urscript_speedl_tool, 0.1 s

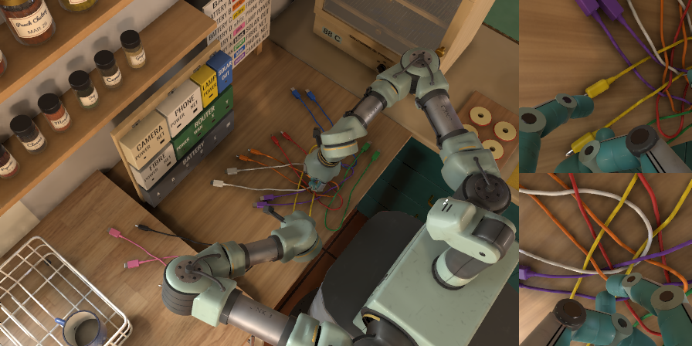R 177 1274 620, -16 98 6, 93 17 -33, 16, tips 0 28 100, 8 5 147, -8 5 147. L 128 1275 492, 4 86 51, 7 -51 86, 31, tips 0 -28 103, 18 -10 147, -18 -11 147. Base. Camera 1333, 2 89 45, 100 -2 0

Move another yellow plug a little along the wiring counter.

speedl(in_tool([0.004, 0.001, 0.001, 0.00, 0.00, 0.00]), a=5) # right
rq_move(227) # right
set_thumb([0.000, 0.000, 0.011]) # right
set_index([0.000, 0.000, 0.000]) # right
set_middle([0.000, 0.000, 0.000]) # right
speedl(in_tool([0.000, 0.000, 0.000, 0.00, 0.00, 0.00]), a=5) # left
rq_move(201) # left
set_thumb([0.000, 0.000, 0.000]) # left
set_index([0.000, 0.000, 0.000]) # left
set_middle([0.000, 0.000, 0.000]) # left
set_base([0.000, 0.000, 0.00])
